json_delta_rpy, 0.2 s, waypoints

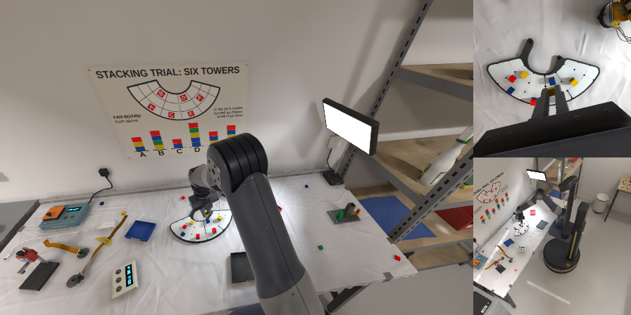R 517 205 81, 1 0 -100, 43 -90 0, 14. Base. Head -8 38. Camera 27 142 758, 78 -11 -62, -14 -99 0

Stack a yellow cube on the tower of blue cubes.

{"arm": {"position": {"x": -0.5, "y": -0.1, "z": -9.7}, "rotation": {"roll": 0.0, "pitch": 0.0, "yaw": 0.3}, "grip": 0.00}}
